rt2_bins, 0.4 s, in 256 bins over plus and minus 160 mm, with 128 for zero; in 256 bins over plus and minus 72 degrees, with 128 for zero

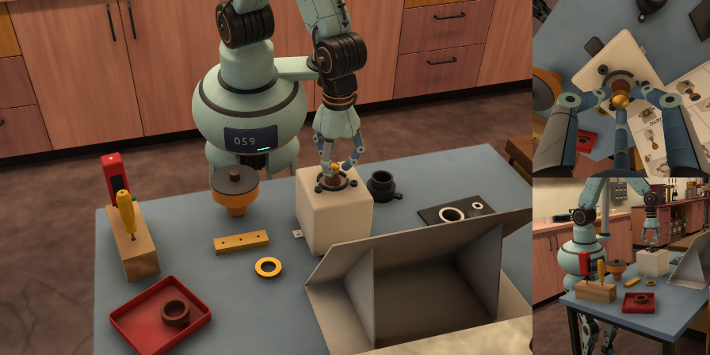R 382 175 184, 0 0 -100, 85 53 0, 32, tips 0 -24 146, 21 12 146, -21 12 146. Base. Camera 1325 11 886, -79 2 -61, 4 100 -3

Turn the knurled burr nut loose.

0 128 128 128 128 128 45 197 128 128 128 128 128 128 128 128 128 128 128 128
